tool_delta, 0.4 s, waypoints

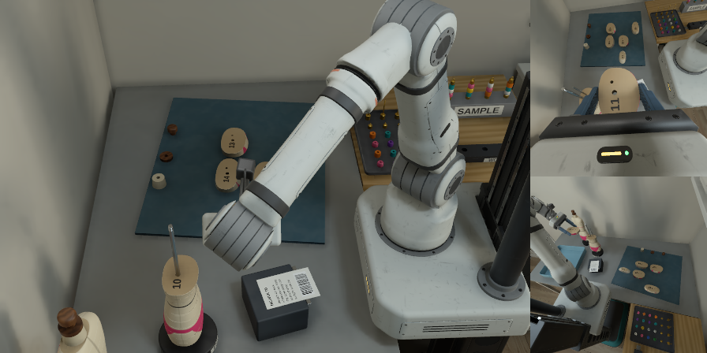R -36 767 677, -1 71 71, 100 0 1, 71. Base. Camera 1153, 0 70 72, 100 0 0

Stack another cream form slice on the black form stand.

R511384523505493505489
